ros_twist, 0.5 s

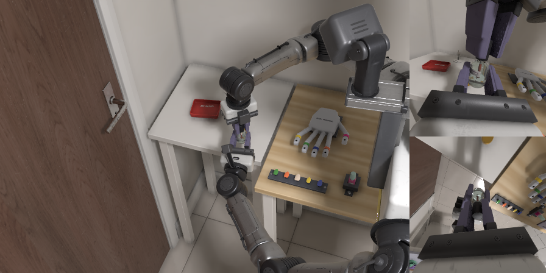R 492 -266 946, 0 0 -100, -81 -58 0, 19. L 492 -268 894, 7 -98 21, -100 -7 0, 31. Base. Camera 166 752 2131, 27 -61 -75, -95 -29 -11

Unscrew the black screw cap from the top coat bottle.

right_twist: {linear: {x: 0.000, y: 0.000, z: 0.001}, angular: {x: 0.00, y: 0.01, z: 1.91}}
right_gripper: {position: 0.000}
left_twist: {linear: {x: 0.000, y: 0.000, z: 0.000}, angular: {x: 0.00, y: 0.00, z: 0.00}}
left_gripper: {position: 0.000}
cmd_vel: {linear: {x: 0.000, y: 0.000}, angular: {z: 0.000}}
